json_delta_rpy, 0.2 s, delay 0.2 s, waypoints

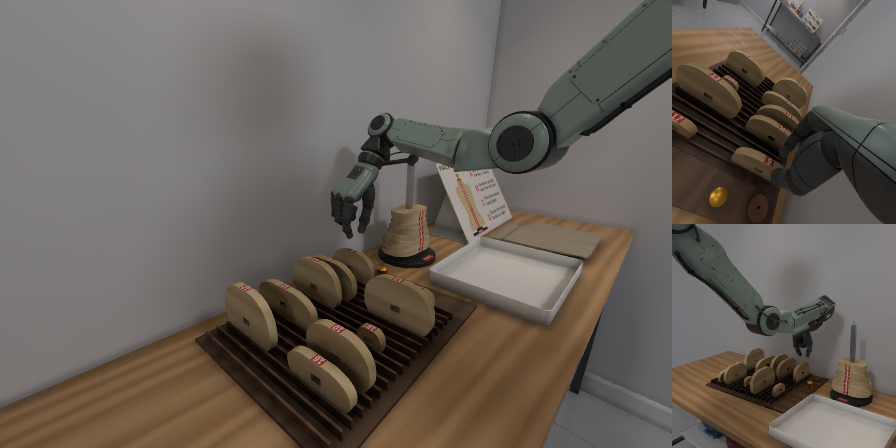R 689 -73 153, 6 -6 -100, 21 98 -5, 11, tips 19 35 149, 21 78 150, 8 53 90, -13 48 79. Camera 285 552 416, 57 -76 -31, -81 -59 -2

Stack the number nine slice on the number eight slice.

{"arm": {"position": {"x": 0.5, "y": 13.7, "z": -21.1}, "rotation": {"roll": -2.0, "pitch": 2.9, "yaw": 3.5}, "grip": 0.09, "thumb": {"thumb_x": 0.1, "thumb_y": 0.1, "thumb_z": 0.0}, "index": {"index_x": -0.5, "index_y": -0.3, "index_z": 0.1}, "middle": {"middle_x": 0.0, "middle_y": -0.1, "middle_z": 0.0}, "ring": {"ring_x": 0.0, "ring_y": 0.0, "ring_z": 0.1}}}
